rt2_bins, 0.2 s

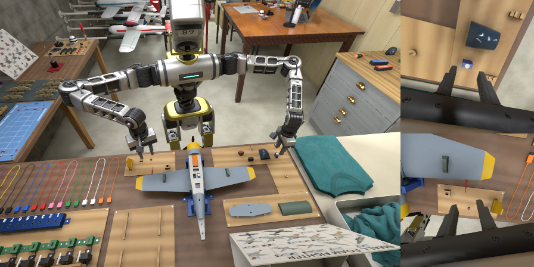R 359 -270 177, 0 0 -100, 18 -98 0, 36. L 424 387 63, 0 0 -100, -99 17 0, 40. Base. Camera 923 -185 851, -66 19 -72, 27 96 0

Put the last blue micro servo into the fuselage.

0 128 128 128 128 128 128 173 128 126 114 128 128 126 162 128 128 128
